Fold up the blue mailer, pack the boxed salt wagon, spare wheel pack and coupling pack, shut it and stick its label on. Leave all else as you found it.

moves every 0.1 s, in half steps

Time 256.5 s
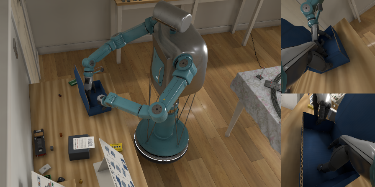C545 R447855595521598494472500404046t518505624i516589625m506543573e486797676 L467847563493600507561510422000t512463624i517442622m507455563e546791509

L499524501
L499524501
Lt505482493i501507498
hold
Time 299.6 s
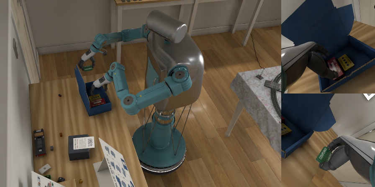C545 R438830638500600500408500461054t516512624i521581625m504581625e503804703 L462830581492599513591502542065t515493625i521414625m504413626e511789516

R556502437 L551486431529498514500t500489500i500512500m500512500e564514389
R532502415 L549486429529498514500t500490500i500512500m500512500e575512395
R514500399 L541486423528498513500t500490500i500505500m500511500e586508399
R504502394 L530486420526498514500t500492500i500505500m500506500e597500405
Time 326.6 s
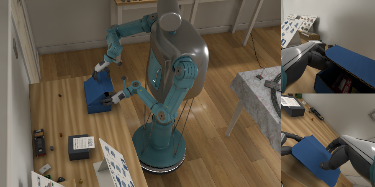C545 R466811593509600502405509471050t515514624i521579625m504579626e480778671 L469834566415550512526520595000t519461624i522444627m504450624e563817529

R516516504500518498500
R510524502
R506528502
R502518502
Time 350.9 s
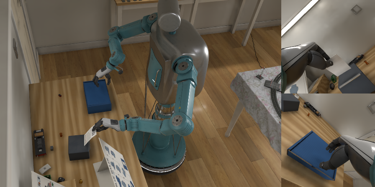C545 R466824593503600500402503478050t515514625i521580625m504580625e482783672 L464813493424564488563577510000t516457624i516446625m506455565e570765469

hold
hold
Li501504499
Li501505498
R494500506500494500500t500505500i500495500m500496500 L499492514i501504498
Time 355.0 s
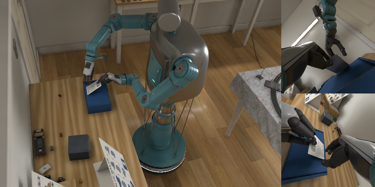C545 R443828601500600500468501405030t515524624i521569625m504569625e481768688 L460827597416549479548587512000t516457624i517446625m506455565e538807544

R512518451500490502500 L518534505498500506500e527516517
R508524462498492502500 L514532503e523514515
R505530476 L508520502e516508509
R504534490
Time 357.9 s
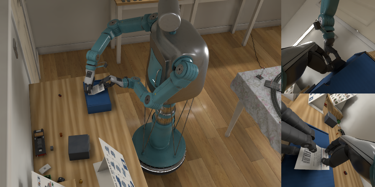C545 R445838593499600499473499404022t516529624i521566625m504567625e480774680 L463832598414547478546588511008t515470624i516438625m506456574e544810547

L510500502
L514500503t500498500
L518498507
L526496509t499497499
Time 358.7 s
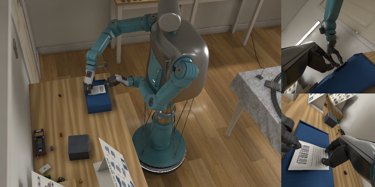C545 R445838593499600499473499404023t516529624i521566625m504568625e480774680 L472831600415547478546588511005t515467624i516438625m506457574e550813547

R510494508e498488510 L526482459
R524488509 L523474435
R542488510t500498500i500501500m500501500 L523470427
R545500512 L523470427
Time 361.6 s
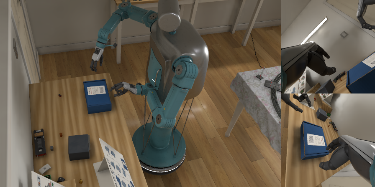C545 R454817629500600499449500414051t515514624i521580625m504580625e497758713 L484819570414547478546588511025t515481624i515426625m506457574e559811513

R493492518
R498500500502502500500
hold
hold
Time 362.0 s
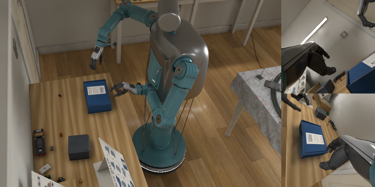C545 R454817629500600500448500414051t515514624i521580625m504580625e498757714 L484819570414547478546588511025t515481624i515426625m506457574e559811513

hold
hold
hold
hold
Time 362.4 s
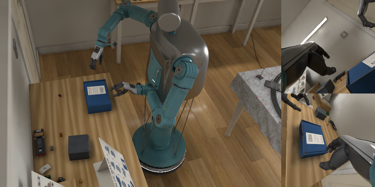C545 R454817629500600500448500414051t515514624i521580625m504580625e498757714 L484819570414547478546588511025t515481624i515426625m506457574e559811513

hold
hold
hold
hold
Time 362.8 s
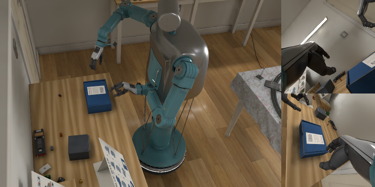C545 R454817629500600500448500414051t515514624i521580625m504580625e498757714 L484819570414547478546588511025t515481624i515426625m506457574e559811513

done
